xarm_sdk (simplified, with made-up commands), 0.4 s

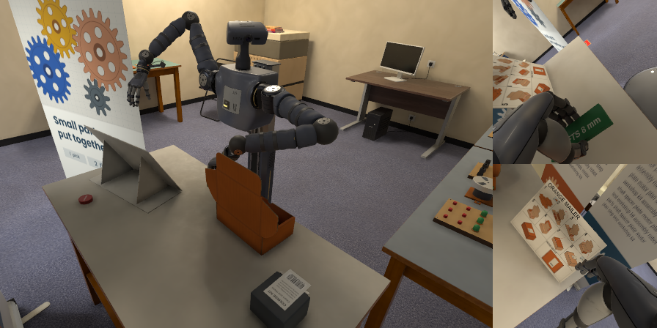R 400 -366 1102, 0 0 -100, 86 51 0, 96, tips 15 -12 123, 21 106 124, 4 106 126, -12 107 121, -28 101 104. L 358 216 901, 0 -1 -100, -10 99 -1, 35, tips 16 -20 124, 20 -70 125, 4 -70 125, -12 -70 121, -27 -65 109. Base. Camera 1012 1037 1559, -61 -63 -49, -73 68 3
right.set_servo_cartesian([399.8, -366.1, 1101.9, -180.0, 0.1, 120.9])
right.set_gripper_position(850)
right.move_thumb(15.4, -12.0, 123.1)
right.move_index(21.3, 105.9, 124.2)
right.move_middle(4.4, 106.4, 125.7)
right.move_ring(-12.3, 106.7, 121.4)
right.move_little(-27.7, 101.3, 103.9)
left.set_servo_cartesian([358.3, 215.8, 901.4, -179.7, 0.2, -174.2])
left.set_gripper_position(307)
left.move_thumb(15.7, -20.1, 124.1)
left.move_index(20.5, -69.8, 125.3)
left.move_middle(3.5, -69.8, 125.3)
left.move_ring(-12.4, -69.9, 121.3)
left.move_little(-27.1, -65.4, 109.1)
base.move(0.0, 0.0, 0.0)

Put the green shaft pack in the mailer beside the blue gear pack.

right.move_thumb(15.4, -12.1, 123.4)
right.move_index(21.3, 105.1, 124.8)
right.move_middle(4.0, 105.9, 125.7)
right.move_ring(-12.2, 105.8, 121.4)
right.move_little(-28.4, 104.5, 102.4)
left.set_servo_cartesian([362.7, 316.1, 928.0, -180.1, -0.2, -177.8])
left.set_gripper_position(176)
left.move_thumb(14.8, -40.1, 119.1)
left.move_index(20.2, -58.3, 122.5)
left.move_middle(3.9, -62.7, 123.2)
left.move_ring(-12.2, -67.9, 120.8)
left.move_little(-27.1, -65.2, 109.1)
